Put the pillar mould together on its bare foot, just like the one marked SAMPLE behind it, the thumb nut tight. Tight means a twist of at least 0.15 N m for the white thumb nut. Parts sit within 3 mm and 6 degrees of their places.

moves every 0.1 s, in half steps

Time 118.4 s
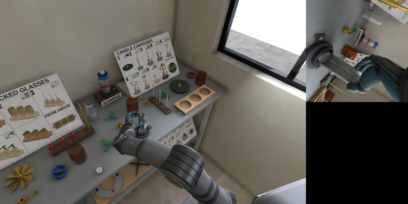C545 R483675398569536563433498574041t512513604i518567605m503567605e516611306

R501512502
R501510502
hold
R501498502
hold
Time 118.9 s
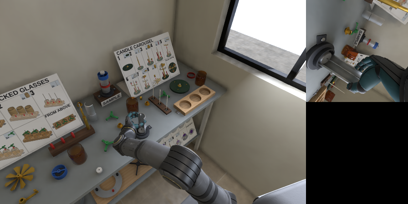C545 R483676398569535563433498574041t511513604i517567605m503567605e515612306

hold
hold
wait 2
R503500501t502517497i499488498m501494499
Rt501506500i500496500m500498500
Rt500499500i500501500m500501500
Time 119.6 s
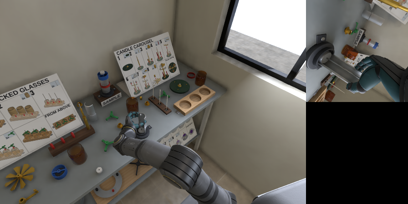C545 R483676398569535563433498574043t512512604i517567605m503567606e516611306

Rt500499500i500501500
Rt500499500i500502500m500502500
Rt500498500i500502500m500502500
Rt500494500i500506500m500506500
Rt500490500i500510500m500510500
Rt501492500i500507500m500507500
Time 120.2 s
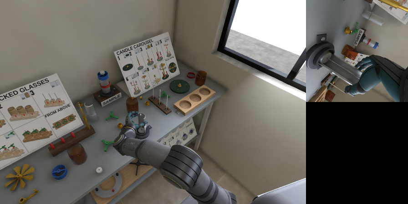C545 R484676398569535563433498574056t512506605i517575606m503574606e516611306

Ri500503500
R500496500
R500480500
R500460500
R501440502
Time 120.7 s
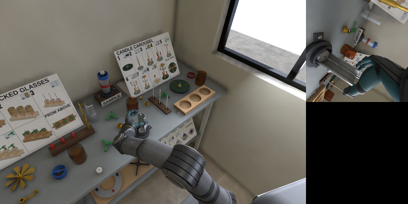C545 R483672398569535563433498574064t513501604i518578606m503577606e517611306

R501428502
R501420502
R501416502
R501424502
R501440502
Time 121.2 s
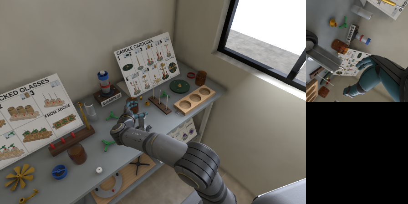C545 R484657398569536563433498574064t513501604i518578606m503577606e524606305

R501462502
hold
hold
hold
hold
hold
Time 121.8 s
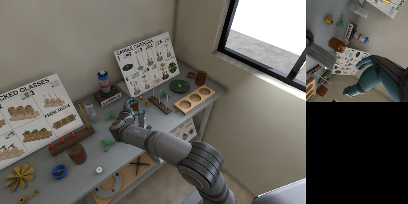C545 R484653398569536563433498574064t513501604i518578606m503577606e526605304

B505495500
B513488500
B522479500
B529471500
B536464500
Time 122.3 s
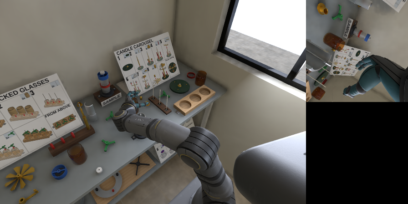C545 R485653412569535563433498574064t513501604i518578606m503577606e527606316

B542459500
B545455500
B547454500
B546455500
B544457500
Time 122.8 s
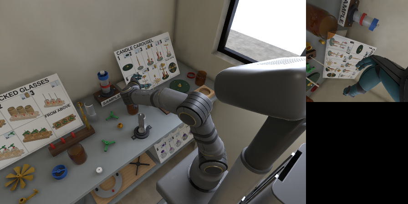C545 R487653443569536563433498574064t513501604i518578606m503577606e530605349

B540460500
B535466500
B527473500
B519481500
B510490500
